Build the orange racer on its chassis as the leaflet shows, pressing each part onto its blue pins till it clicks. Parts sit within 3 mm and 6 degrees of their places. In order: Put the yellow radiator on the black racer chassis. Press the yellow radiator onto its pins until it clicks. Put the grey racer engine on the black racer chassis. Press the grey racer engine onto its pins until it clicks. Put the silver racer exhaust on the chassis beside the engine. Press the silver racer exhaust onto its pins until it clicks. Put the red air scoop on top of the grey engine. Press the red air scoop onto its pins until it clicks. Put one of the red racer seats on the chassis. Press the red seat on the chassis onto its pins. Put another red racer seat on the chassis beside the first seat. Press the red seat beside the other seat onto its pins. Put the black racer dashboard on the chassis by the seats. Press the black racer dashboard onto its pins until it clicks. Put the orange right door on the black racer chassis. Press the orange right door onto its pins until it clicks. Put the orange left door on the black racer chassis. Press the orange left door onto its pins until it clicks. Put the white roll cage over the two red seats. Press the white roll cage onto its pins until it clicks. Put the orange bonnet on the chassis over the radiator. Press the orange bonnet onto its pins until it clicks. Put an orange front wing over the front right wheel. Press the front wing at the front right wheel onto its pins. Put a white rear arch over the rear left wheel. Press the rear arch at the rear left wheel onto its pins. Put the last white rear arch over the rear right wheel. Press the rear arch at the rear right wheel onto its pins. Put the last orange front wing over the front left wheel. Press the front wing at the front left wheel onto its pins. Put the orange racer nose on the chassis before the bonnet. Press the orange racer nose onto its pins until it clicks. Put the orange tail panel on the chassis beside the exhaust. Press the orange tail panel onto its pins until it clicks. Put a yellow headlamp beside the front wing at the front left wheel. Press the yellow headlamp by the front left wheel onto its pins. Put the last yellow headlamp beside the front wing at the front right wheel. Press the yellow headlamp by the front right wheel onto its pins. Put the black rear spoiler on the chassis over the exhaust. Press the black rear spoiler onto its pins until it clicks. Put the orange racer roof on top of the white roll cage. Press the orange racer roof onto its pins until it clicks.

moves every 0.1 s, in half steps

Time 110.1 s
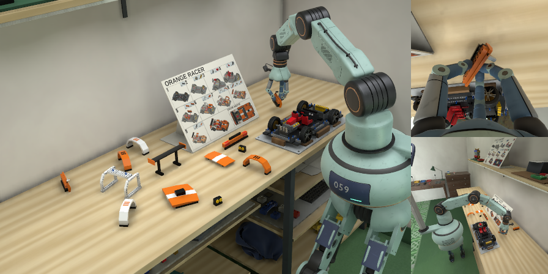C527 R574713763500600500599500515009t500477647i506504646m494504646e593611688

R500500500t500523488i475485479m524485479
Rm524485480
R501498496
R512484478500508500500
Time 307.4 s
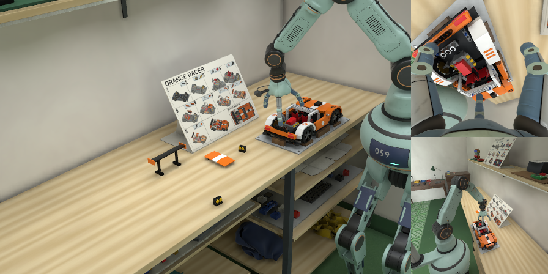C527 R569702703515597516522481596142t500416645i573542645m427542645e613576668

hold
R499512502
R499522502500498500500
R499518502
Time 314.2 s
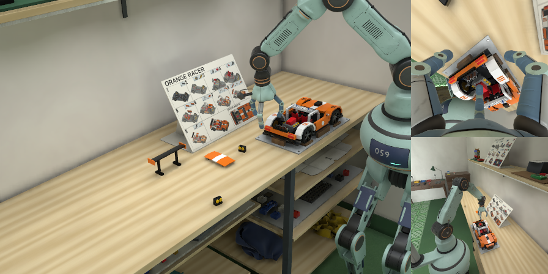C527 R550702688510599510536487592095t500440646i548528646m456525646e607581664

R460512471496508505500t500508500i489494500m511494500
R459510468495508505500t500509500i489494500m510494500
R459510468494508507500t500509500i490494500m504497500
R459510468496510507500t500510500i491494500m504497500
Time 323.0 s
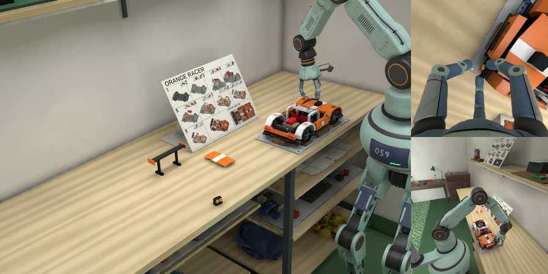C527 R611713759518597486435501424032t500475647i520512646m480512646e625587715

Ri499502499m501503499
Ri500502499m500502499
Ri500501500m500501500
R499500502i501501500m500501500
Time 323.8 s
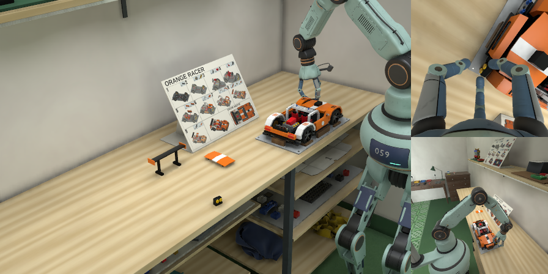C527 R611712760518597486435501424039t500472647i523514646m477514646e626587715

hold
hold
R500492500
R500484500t500494500i505502501m495503500
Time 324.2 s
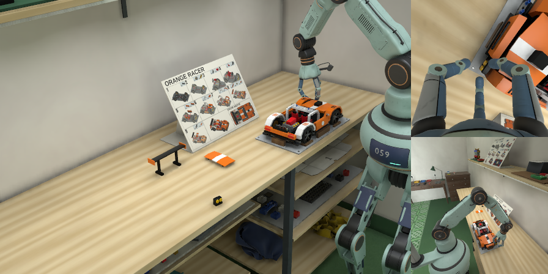C527 R611711760518597486435501424040t500472647i524514646m476514647e626586715

R500488500t500482500i516509501m485509500
Rt500472500i525514500m475514500
Rt500466500i531518500m469518500
Rt500464499i533519499m467519499
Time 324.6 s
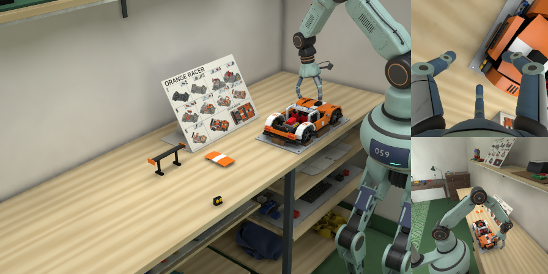C527 R611710760518597486435501424105t500438648i552530648m448530648e626585714

Rt500466494i534519492m466519492
Rt500464485i534519484m466519484
Rt500470481i528516482m472516482
Rt500481486
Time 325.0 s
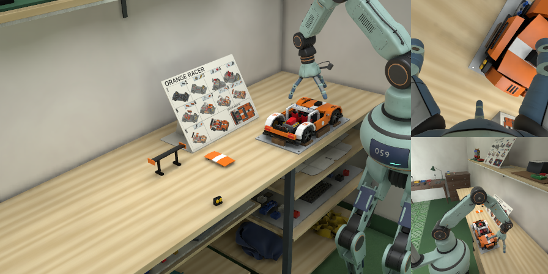C527 R611710760518597486435501424142t500399634i591552633m409552633e626586714

Rt500491493
Rt500493493
Rt500499498
hold
hold
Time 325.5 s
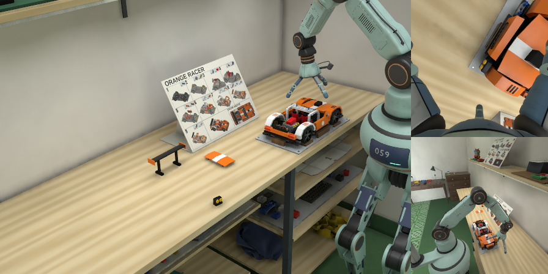C527 R611710760518597486435501424142t500391627i596555629m404555629e626586714

R499500498500502500500
R489498489499506504500
R475496479500510508500
R461496469499514512500
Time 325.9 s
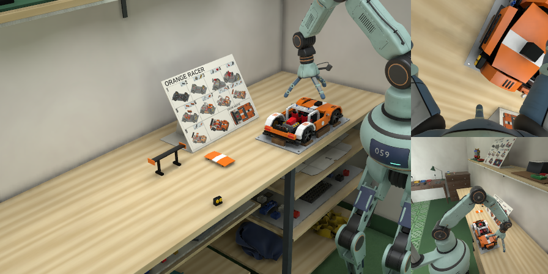C527 R607710757513598485430498428142t500391627i596555629m404555629e626585713

R451496460498516514500
R448496457498518516500
R450496455496520515500
R449496457494520515500
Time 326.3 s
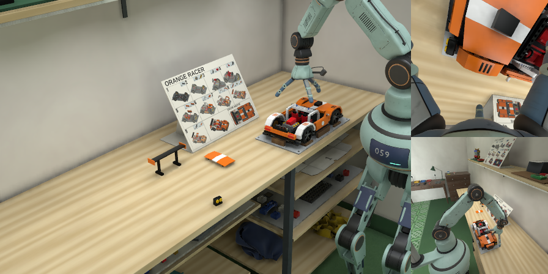C527 R595709747500598482422489439142t500391627i596555629m404555629e624582708

R451496460494518515500
R461496467496514514500
R473498478497510510500
R487500488
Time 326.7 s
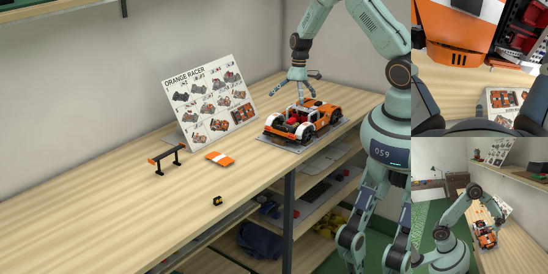C527 R588708741491598480417481447142t500391627i596555629m404555629e623581704

hold
hold
hold
R500504500
R498510499498500501500
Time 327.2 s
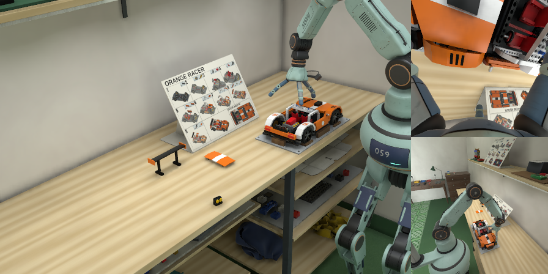C527 R587709740490597480417481447142t500391627i596555629m404555629e623581704

R499512498497500503500
R499508498498500506500
R497506497498500508500
R497510497498500508500
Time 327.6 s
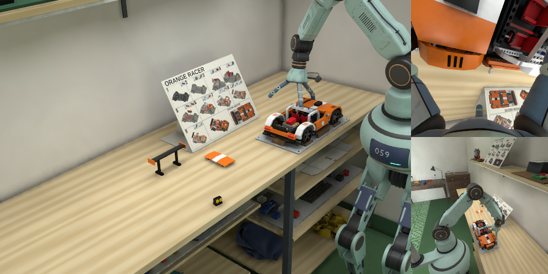C527 R587710740487597479418478447142t500390627i596555629m404555629e623582705

R497514497495500509500
R495516495493500511500
R497516495493500511500t500502501i499500501
Rt500503501
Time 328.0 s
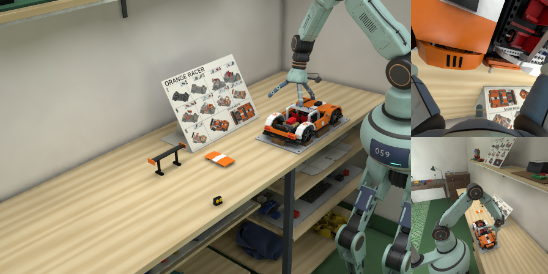C527 R586710740486597480418477447142t500389626i597556627m404555629e623581705

Ri498499502
Rt500503501i497499502
Rt500503501i497498502
Ri496498503
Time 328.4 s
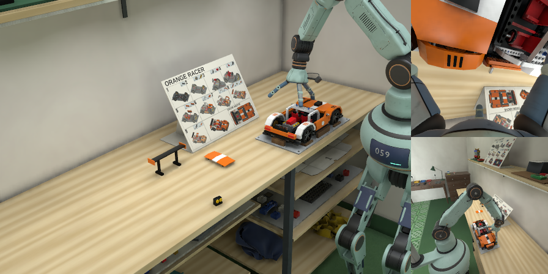C527 R587710740486597480418478447142t500391627i596556628m404555629e623581705

hold
Rt500502501
hold
R495518495
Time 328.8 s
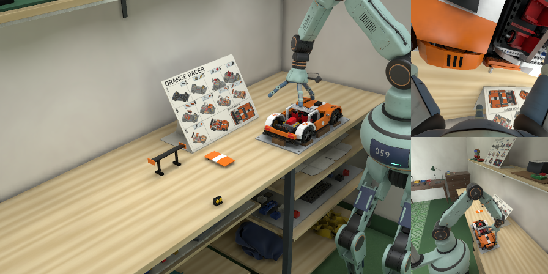C527 R587710740487597480419478446142t500391627i595556628m404555629e623581705

R496520493492500512500
R498524493494502515500
R496526493493502517500
R496530493493500517500t500503502i498498502
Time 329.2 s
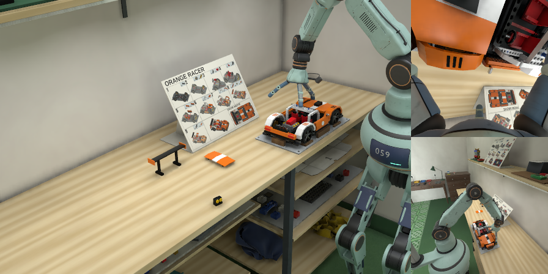C527 R587710740485597481419477446142t500390626i595556628m404555629e623581705

R494532492493500519500
R493534494493502519500i498496502
Ri499495502
R495536495t500505503
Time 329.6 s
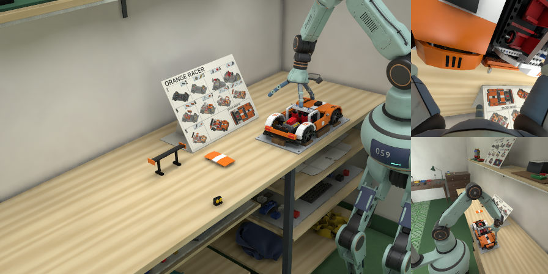C527 R586710739483597481420476445142t500389626i595557628m404555629e623581705

hold
R497536495492504514500t500506503i499495502
hold
Rt500507503i499495502
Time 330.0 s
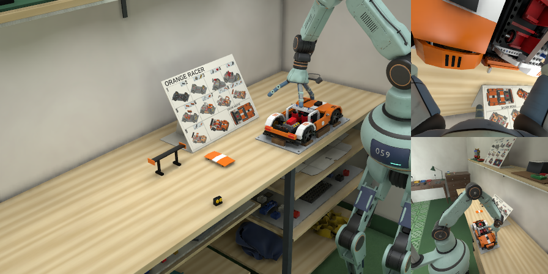C527 R586710739483597482420475445142t500389626i595556628m404555629e623581705

hold
hold
R499532496492504508500t500507504
R503524497493504502500i499495503
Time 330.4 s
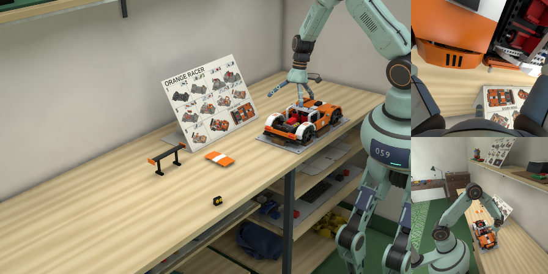C527 R586710740486597481420478445142t500392627i596556628m404555629e623581705

R503516497496504501500t500506503i499494503
R502506499499504502500
R502490501499500502500t500503502i496495504
R501474502498498501500
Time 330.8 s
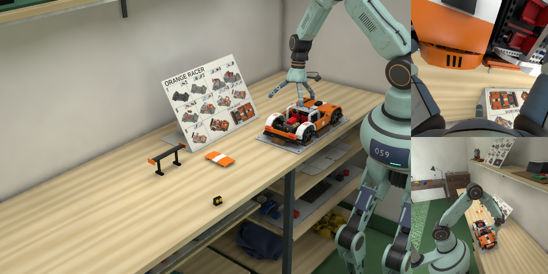C527 R587710740490597480417481447142t500396630i596552629m404555629e622581704

R501450502t500496498i498498502
R502432501t500495498i501504499
R502432501t500496498i502505498
R499446502i501504498
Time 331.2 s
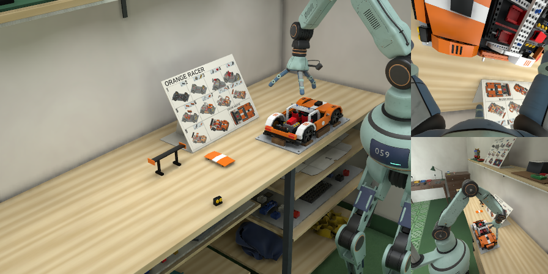C527 R587695740489597480418480447142t500391628i596555629m404555629e627575700

R499470502
hold
R500500500
hold
hold
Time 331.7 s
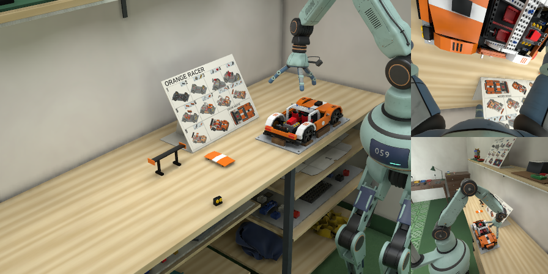C527 R587693740489597479418480447142t500391627i596555629m404555629e629573698

B506500500
R500500500 B517500499
B529500498
B540499498
